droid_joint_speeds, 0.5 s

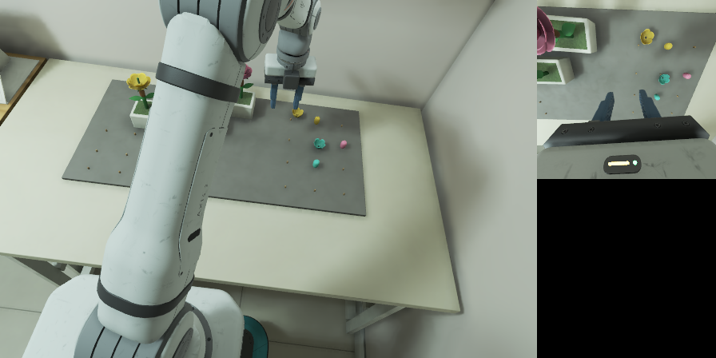R joints 16 37 89 -1 57 -22, 617 -162 153, -5 0 -100, 12 -99 0, 45. Torso joints 495. Base. Camera 13 -130 738, 54 -2 -84, 9 -99 8

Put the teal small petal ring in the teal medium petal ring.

[0.29, 0.25, -0.10, 0.03, -0.20, -0.43, 0.59, 0.000, 0.000, 0.000, 0.000]
